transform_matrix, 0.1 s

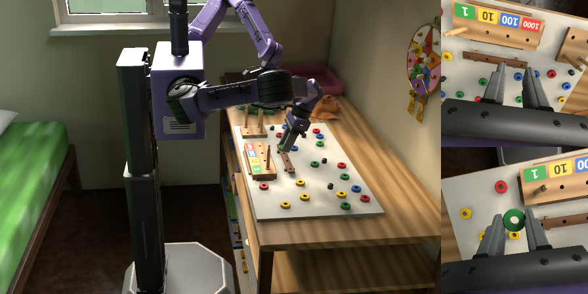R 407 -116 168, -34 -2 -94, -3 100 -1, 32. L 371 83 236, 0 -1 -100, -3 100 -1, 28. Base. Camera 101 -1481 920, 5 88 -48, 100 -6 0
right matrix: -0.941 -0.034 -0.337 0.407 -0.030 0.999 -0.017 -0.116 0.337 -0.006 -0.942 0.168; gripper: 0.032
left matrix: -1.000 -0.028 -0.002 0.371 -0.028 1.000 -0.008 0.083 0.003 -0.008 -1.000 0.236; gripper: 0.028
base: 0.000 0.000 0.000

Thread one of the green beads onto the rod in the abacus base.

right matrix: -0.940 -0.033 -0.341 0.374 -0.031 0.999 -0.012 -0.073 0.341 0.000 -0.940 0.169; gripper: 0.022
left matrix: -1.000 -0.028 -0.006 0.375 -0.028 1.000 0.000 0.151 0.006 0.000 -1.000 0.243
